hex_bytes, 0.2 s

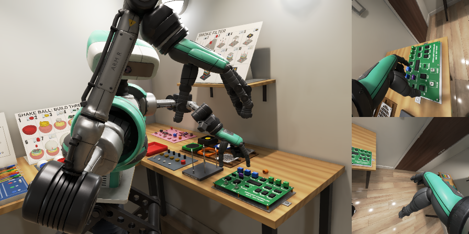R 54 102 471, 0 100 -1, 100 0 6, 96, tips 15 -12 123, 21 106 124, 4 106 125, -13 107 122, -28 104 102. L 183 395 914, 5 100 -1, -96 5 29, 56, tips 15 2 125, 15 -95 126, 6 -44 74, -10 -41 66, -22 -39 59. Base. Camera 486, -2 21 98, 100 9 0

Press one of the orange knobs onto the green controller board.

8008008008008008000008008008008008008008008008008008008008008008007C37C77F87D784186492D8017D07FD800842800800800800800800800800800800800800800
